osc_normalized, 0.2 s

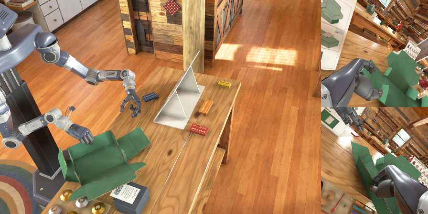R 463 -72 56, 29 1 -96, 96 4 29, 0, tips 22 40 125, 20 55 125, 5 45 119, -10 40 66, -22 39 59. L 603 122 151, -9 -93 -36, -97 1 24, 54, tips 15 -13 124, 24 -81 125, 6 -82 125, -10 -40 66, -22 -39 60. Base. Camera 1314 -792 1169, -36 66 -66, 91 41 -9

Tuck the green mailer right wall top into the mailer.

[-0.039, 0.061, 0.005, 0.009, 0.007, 0.121, 1.00, 0.000, 0.000, 0.000, 0.000, 0.000, 0.000, 0.000, 0.000, 0.000, 0.000, 0.000, 0.000, 0.000, 0.000, 0.000, 0.000, 0.000, 0.000, 0.000, 0.000, 0.000, -0.12, 0.000, 0.000, 0.000, 0.000, 0.000, 0.000, 0.000, 0.000, 0.000, 0.000, 0.000, 0.000, 0.000, 0.000, 0.000, 0.000, 0.000, 0.000]
